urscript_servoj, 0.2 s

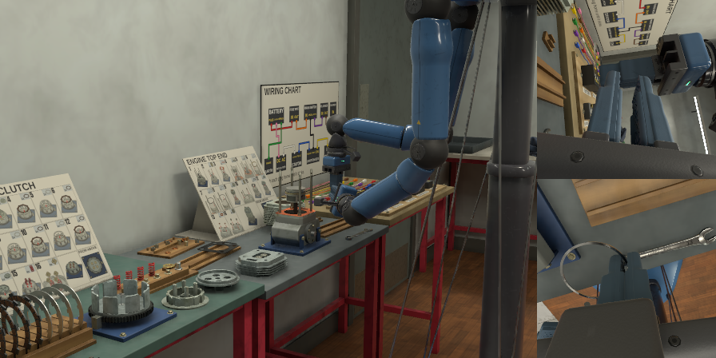R joints -10 2 97 0 -99 25, 449 -149 928, 1 0 -100, -26 -97 0, 4. L joints -23 -9 66 136 -49 109, 415 -52 947, 58 -81 9, -29 -10 95, 15. Torso joints 832. Base. Camera -329 1968 1349, 43 -89 -17, -90 -44 0
servoj([-0.1787, 0.0432, 1.6941, -0.0013, -1.7269, 0.4437]) # right
rq_move(244) # right
servoj([-0.3999, -0.1624, 1.1543, 2.3761, -0.8494, 1.8957]) # left
rq_move(215) # left
set_torso([0.832])
set_base([0.000, 0.000, 0.0000])

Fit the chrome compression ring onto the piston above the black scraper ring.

rq_move(255) # right
servoj([-0.4798, -0.1486, 1.1267, 2.4838, -0.7540, 1.9751]) # left
